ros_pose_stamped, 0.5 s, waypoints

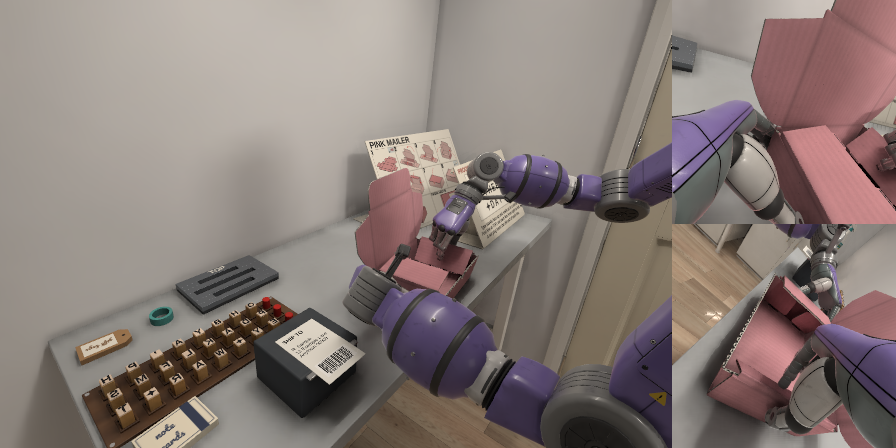R 496 -120 50, 18 0 -98, 4 100 0, 15, tips 16 23 125, 16 63 124, 7 44 64, -10 43 57. L 513 75 41, -13 -82 -56, -99 10 8, 96, tips 10 14 122, 20 -103 125, 4 -95 125, -12 -96 121. Base. Camera 177 614 449, 62 -68 -39, -73 -68 1
right_pose: {position: {x: 0.4958, y: -0.1202, z: 0.0505}, orientation: {x: 0.020, y: 0.996, z: 0.000, w: 0.088}}
right_gripper: {position: 0.0155}
right_thumb: {thumb_x: 0.0156, thumb_y: 0.0228, thumb_z: 0.1247}
right_index: {index_x: 0.0159, index_y: 0.0625, index_z: 0.1245}
right_middle: {middle_x: 0.0067, middle_y: 0.0442, middle_z: 0.0643}
right_ring: {ring_x: -0.0101, ring_y: 0.0426, ring_z: 0.0574}
left_pose: {position: {x: 0.5133, y: 0.0748, z: 0.0405}, orientation: {x: 0.606, y: -0.640, z: 0.289, w: 0.373}}
left_gripper: {position: 0.0960}
left_thumb: {thumb_x: 0.0104, thumb_y: 0.0140, thumb_z: 0.1217}
left_index: {index_x: 0.0202, index_y: -0.1030, index_z: 0.1251}
left_middle: {middle_x: 0.0036, middle_y: -0.0949, middle_z: 0.1253}
left_ring: {ring_x: -0.0120, ring_y: -0.0959, ring_z: 0.1214}
base: {forward: 0.0000, left: 0.0000, turn_left: 0.000}

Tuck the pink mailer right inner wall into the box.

right_pose: {position: {x: 0.4952, y: -0.1176, z: 0.0500}, orientation: {x: 0.021, y: 0.996, z: 0.002, w: 0.087}}
right_gripper: {position: 0.0014}
right_thumb: {thumb_x: 0.0178, thumb_y: 0.0309, thumb_z: 0.1227}
right_index: {index_x: 0.0157, index_y: 0.0636, index_z: 0.1244}
right_middle: {middle_x: 0.0067, middle_y: 0.0442, middle_z: 0.0644}
right_ring: {ring_x: -0.0101, ring_y: 0.0428, ring_z: 0.0575}
left_pose: {position: {x: 0.5127, y: 0.0718, z: 0.0401}, orientation: {x: 0.607, y: -0.639, z: 0.290, w: 0.372}}
left_thumb: {thumb_x: 0.0127, thumb_y: 0.0255, thumb_z: 0.1174}
left_index: {index_x: 0.0213, index_y: -0.1126, index_z: 0.1215}
left_middle: {middle_x: 0.0036, middle_y: -0.1088, middle_z: 0.1244}
left_ring: {ring_x: -0.0130, ring_y: -0.1052, ring_z: 0.1204}
